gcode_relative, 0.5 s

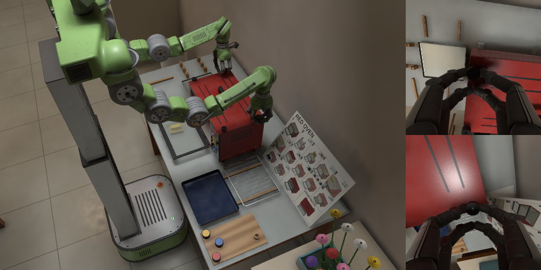R 614 -221 258, 0 0 -100, 97 -25 0, 19, tips 18 -18 146, 18 16 146, -18 7 143, -18 -4 142. L 600 154 259, -1 0 -100, 9 -100 0, 19, tips 19 17 146, 18 -18 147, -18 -7 143, -18 7 143. Base. Camera 29 -1133 1442, 21 60 -77, 93 -37 -5

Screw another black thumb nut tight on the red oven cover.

T1 G91 G1 X-8.5 Y6.1 Z0.7 A0.0 B0.1 C-36.4 S4.0
T1 M100 (thumb) 0.1 -1.4 0.2
T1 M100 (index) 0.0 1.8 0.2
T1 M100 (middle) 0.0 1.1 0.5
T1 M100 (ring) 0.0 -2.3 0.9
T2 G91 G1 X1.9 Y10.5 Z0.7 A-0.1 B0.1 C-36.2 S4.4
T2 M100 (thumb) 0.5 -0.2 -0.1
T2 M100 (index) 0.0 -0.1 0.0
T2 M100 (middle) 0.0 -0.4 0.0
T2 M100 (ring) 0.0 0.4 0.0
